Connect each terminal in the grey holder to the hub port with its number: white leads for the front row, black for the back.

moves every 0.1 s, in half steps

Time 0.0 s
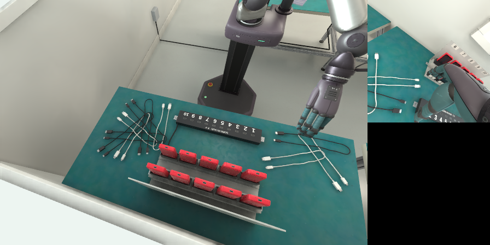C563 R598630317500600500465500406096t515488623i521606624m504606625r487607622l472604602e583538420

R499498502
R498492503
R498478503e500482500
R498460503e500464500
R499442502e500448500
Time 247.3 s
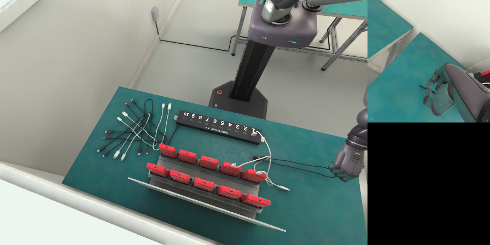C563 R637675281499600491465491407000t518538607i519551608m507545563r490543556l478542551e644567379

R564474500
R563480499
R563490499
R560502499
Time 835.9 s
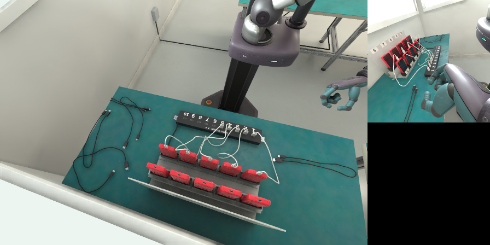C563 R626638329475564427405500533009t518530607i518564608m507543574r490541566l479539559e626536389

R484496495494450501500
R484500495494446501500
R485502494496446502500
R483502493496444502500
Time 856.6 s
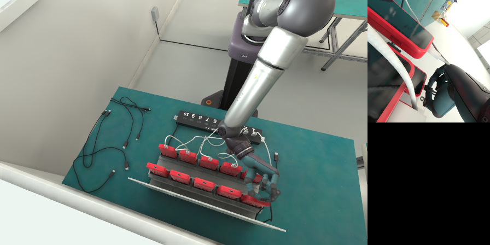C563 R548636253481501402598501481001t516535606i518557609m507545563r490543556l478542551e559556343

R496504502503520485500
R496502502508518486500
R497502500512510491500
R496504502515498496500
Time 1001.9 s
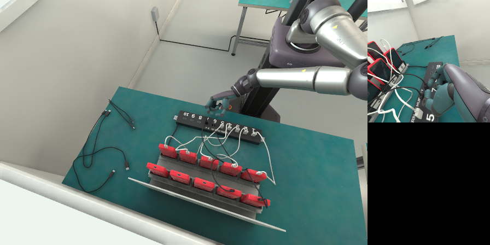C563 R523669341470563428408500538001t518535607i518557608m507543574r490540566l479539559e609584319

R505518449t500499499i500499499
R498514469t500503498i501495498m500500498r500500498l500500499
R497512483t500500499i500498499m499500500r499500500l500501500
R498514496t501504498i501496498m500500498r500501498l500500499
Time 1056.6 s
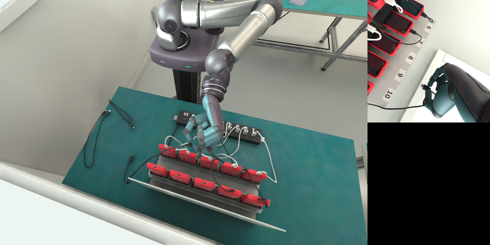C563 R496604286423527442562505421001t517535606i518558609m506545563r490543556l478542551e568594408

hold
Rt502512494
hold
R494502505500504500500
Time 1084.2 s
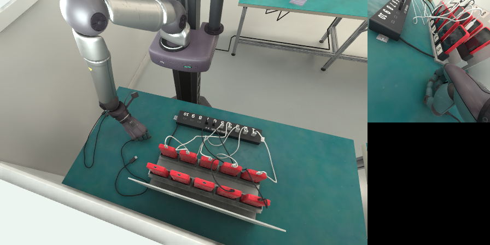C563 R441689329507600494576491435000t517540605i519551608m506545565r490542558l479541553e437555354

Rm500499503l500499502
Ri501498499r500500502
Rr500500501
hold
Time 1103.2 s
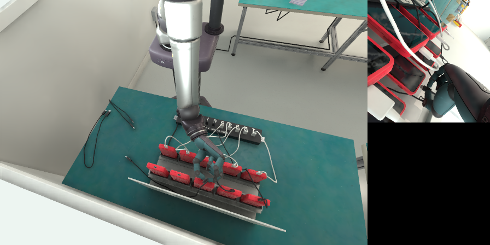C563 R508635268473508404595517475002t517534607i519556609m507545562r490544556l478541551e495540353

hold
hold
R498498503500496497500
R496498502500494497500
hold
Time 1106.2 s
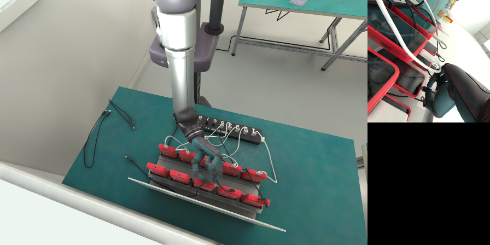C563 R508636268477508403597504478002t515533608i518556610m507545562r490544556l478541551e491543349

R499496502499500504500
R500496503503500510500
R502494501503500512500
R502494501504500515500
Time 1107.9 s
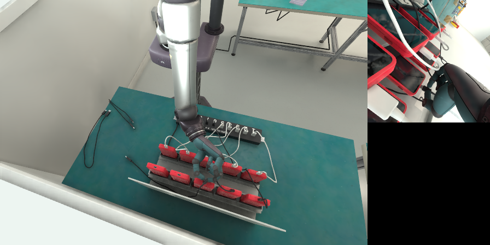C563 R508636268476509403596516477002t517533608i518555610m507545562r490544556l478541551e494540352

hold
R499500504
hold
R500502503
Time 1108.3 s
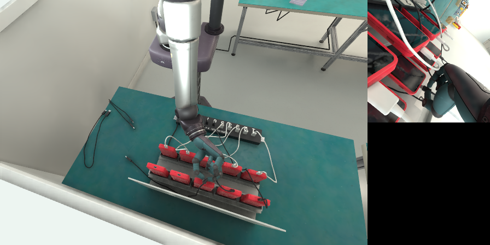C563 R508636268475508403596518477002t517533608i518555610m507545562r490544556l478541551e494540353

hold
R499502502
hold
hold
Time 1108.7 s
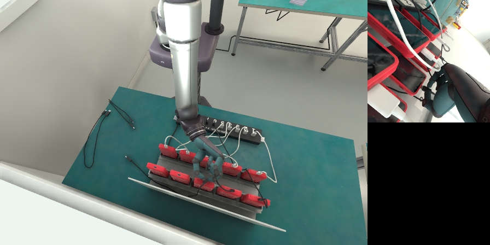C563 R508636268475508403596518477002t517533608i518555610m507545562r490544556l478541551e494540352

hold
R498500503500500497500
R498500503500500493500
R498500503500500490500
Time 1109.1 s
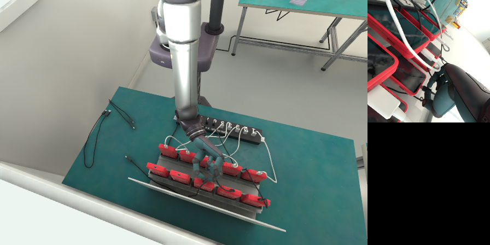C563 R508636268476508403596516477002t517533608i518555610m507545562r490544556l478541551e494540352

R496500502501500488500
R496500502501502486500
R496500502502502484500
R495500504500500483500e480508490
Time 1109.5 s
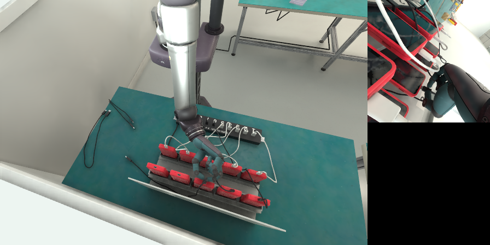C563 R508636268476511404597509477002t517533608i518555610m507545562r490544556l478541551e493541351

R495500504500500483500
R495500504499500484500
R494502501499500487500
R496502502
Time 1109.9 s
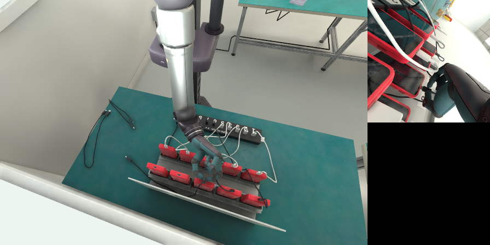C563 R507636268477512404597502477002t516533608i518555610m507545562r490544556l478541551e490542350

R496502502
hold
hold
hold
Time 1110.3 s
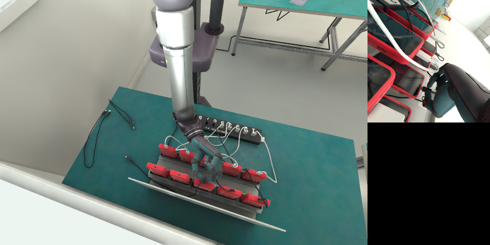C563 R507636268477512403597500477002t516533608i518555610m507545562r490544556l478541551e490542350

hold
hold
hold
hold
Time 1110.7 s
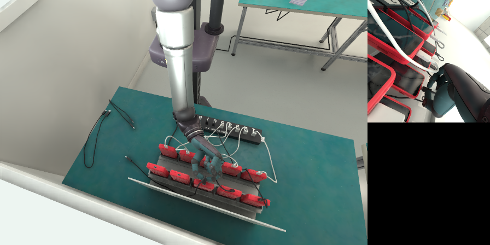C563 R507637268477512403597500477002t517533608i518555610m507545562r490544556l478541551e490542350

hold
hold
hold
hold
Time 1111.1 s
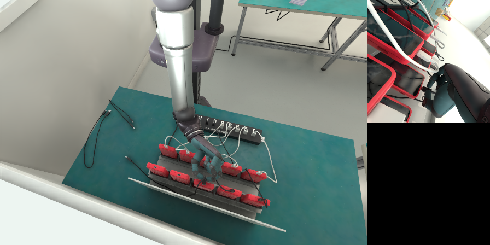C563 R507637268477512403597500477002t517533608i518555609m507545562r490544556l478541551e490542350

hold
hold
hold
hold
hold
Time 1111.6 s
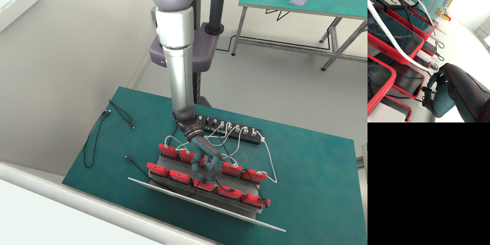C563 R507637268477513404597500477002t517533608i518555609m507545562r490544556l478541551e490542350

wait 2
R497498500503500502500t502519488
R498496499505500506500
R498494499507500510500
R500492500509500514500
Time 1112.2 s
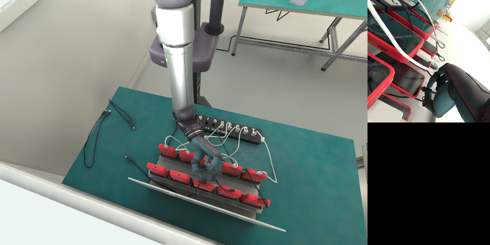C563 R507637268477514404597503477001t517534608i518555609m507545562r490544556l478541551e490541351

R500492500511500516500
R502490501511500516500
R503492502511500513500
R502494501507500510500
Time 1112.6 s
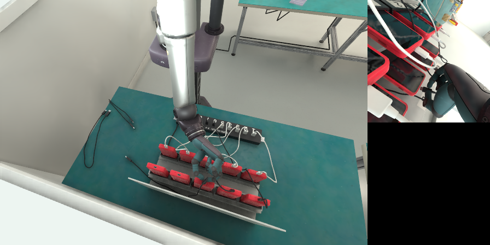C563 R507636268475518405597512477002t516533608i518555609m507545562r490544556l478541551e491538354

hold
hold
hold
hold
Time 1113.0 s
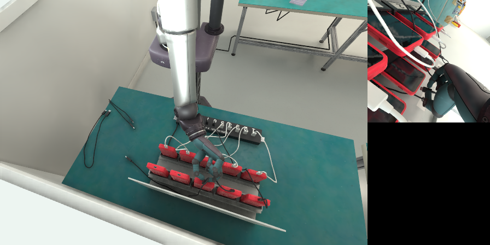C563 R507636267475519405596515478002t516533608i518555610m507545562r490544556l478541551e492537355

R500496503512502494500
R502494501526504489500
R501492498536506484500
R500494500540506482500
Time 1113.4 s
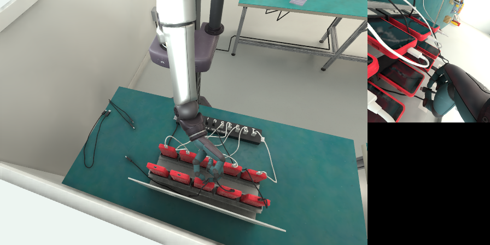C563 R508636267474531409597513477002t516533608i518555610m507545562r490544556l478541551e490534358

R498494499540506482500
R500496500539506484500
R498496499528504489500
hold
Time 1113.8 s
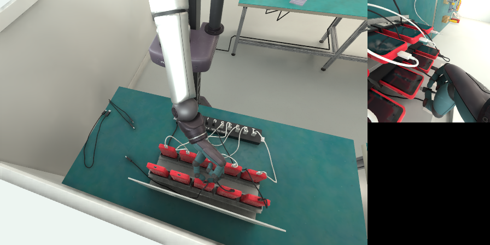C563 R508636267475550417597510477002t516533608i518555610m507545562r490544556l478541551e485531361

hold
hold
hold
hold
R500498503497506500500
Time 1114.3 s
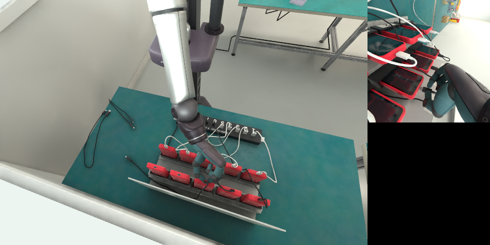C563 R508636267475551418597509477002t516533608i518555610m507545562r490544556l478541551e484530362

R502500504494512501500
R502500504492518501500
R501500506490518503500
R499500504493514502500
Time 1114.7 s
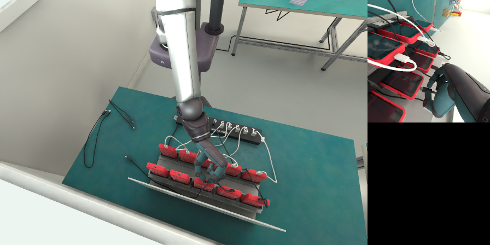C563 R508636267469548418595509469002t516533608i518555610m507545562r490544556l478541551e489531362

R498500503
hold
R498502503
hold
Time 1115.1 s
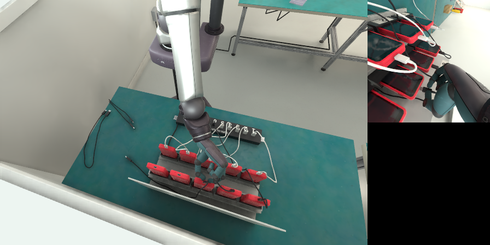C563 R508636267466547418594509467002t516533608i518555610m507545562r490544556l478541551e492531362

hold
hold
hold
R499500502
hold
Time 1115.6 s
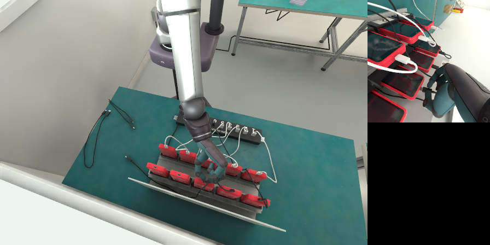C563 R508637267466547418594509467002t516533608i518555610m507545562r490544556l478541551e492531362

hold
hold
hold
R498500503
hold
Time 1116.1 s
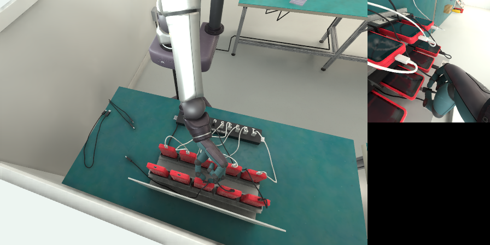C563 R508637267466547418594509467002t516533608i518555610m507545562r490544556l478541551e492531362

hold
R498502503498500499500
R496502502498500496500
R496502502498500493500
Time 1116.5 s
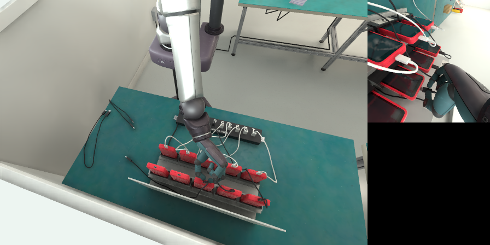C563 R508637267467547418594508466002t515533608i518555610m507545562r490544556l478541551e492531362

R496502502499500492500
R496502502500500490500
hold
hold
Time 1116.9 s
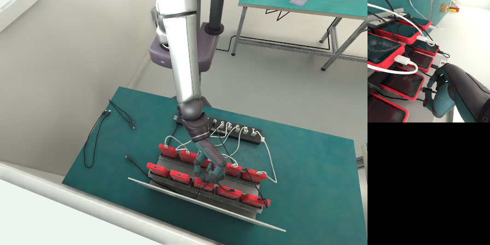C563 R508637267469548418594504466002t515533608i518555610m507545562r490544556l478541551e490531361

hold
hold
R496502502498500496500
R495502504496500492500
R495502504494496488500
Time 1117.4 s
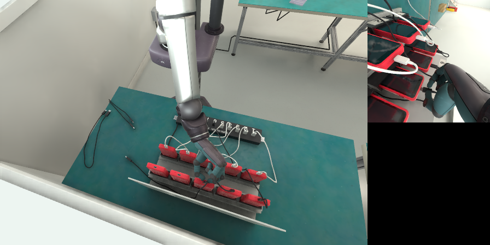C563 R508637267470548418594502466002t515533608i518555610m507545562r490544556l478541551e489532360

R494502505494494488500
R494504505491490488500
R494504505491490488500
R495504504494498491500
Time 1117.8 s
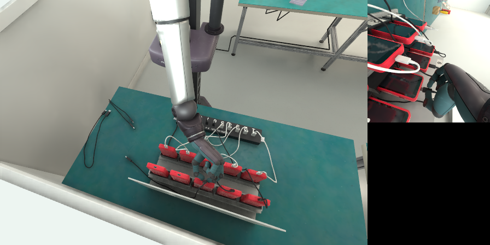C563 R507637268476546414595494471002t515533608i518556610m507545562r490544556l478541551e486533359

R496504502499506492500
R499502502504512495500
R499502502506514499500
R500504503503508502500
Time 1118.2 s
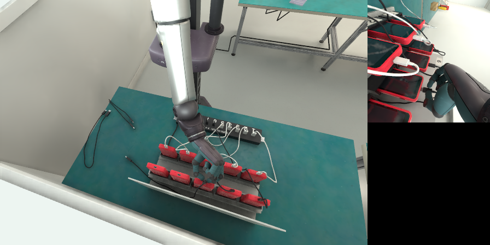C563 R507637267473547416594493466002t515534608i518556610m507545562r490544556l478541551e486533358

R500504503501502506500
R498504503498496503500
R498504503499494502500
hold
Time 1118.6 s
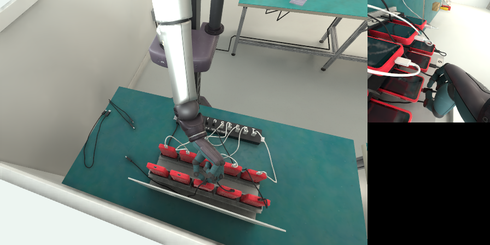C563 R508637268473547416594494467002t514534608i518555610m507545562r490544556l478541551e487533358

R498500503498496499500
hold
hold
hold
hold
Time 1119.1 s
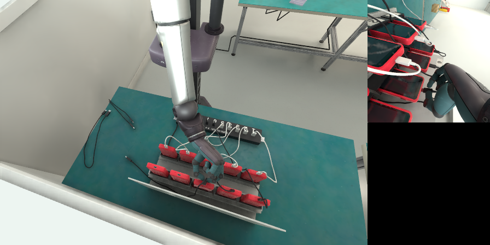C563 R508637268474546415595494468002t514534608i518555610m507545562r490544556l478541551e486534358

R497500500507496498500
R498498499514494495500
R497498498521492495500t505520489i504482487
R497498498524492495500
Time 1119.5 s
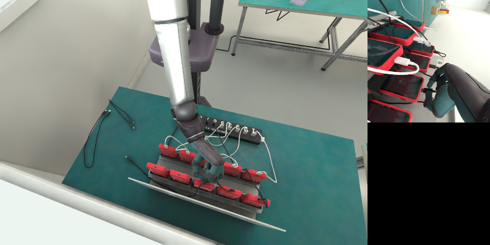C563 R508637268477551417595494470002t514534608i518556610m507545562r490544556l478541551e484533359

R498498496524494495500
R497498498524494495500
R495500496521496495500
R495500496519496494500
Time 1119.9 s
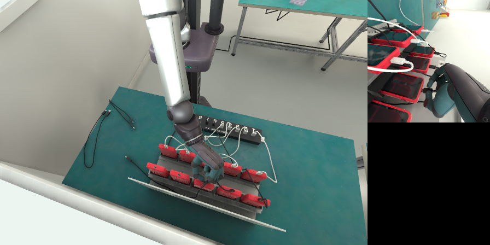C563 R508637267481561423596495472002t514534608i519556610m507545562r490544556l478541551e479531360

R495500496515498496500
R496500499512498497500
hold
R497502500504500498500t506519488
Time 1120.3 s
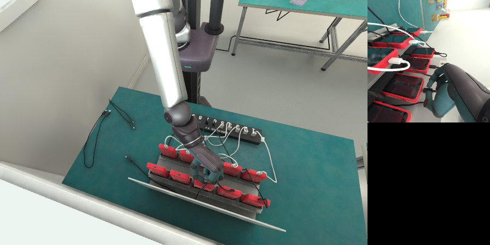C563 R507637267483567427596495473002t514534608i519556610m507545562r490544556l478541551e475531361

hold
hold
hold
R499504502500494500500e478506493
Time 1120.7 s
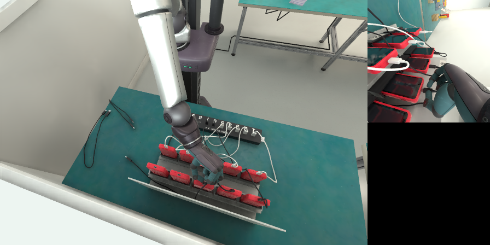C563 R507637267483567428596495473002t515534607i519556610m507545562r490544556l478541551e475531361

R496504502500488500500e463510493
R496504502500484500500
R496504502501482498500
R496504502501492498500
